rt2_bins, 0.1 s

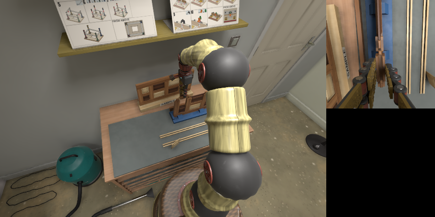R 599 -203 276, -1 -8 -100, -100 4 0, 17. Camera 48 162 947, 57 -22 -79, -36 -93 0

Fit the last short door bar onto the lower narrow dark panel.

0 128 128 125 128 128 128 237
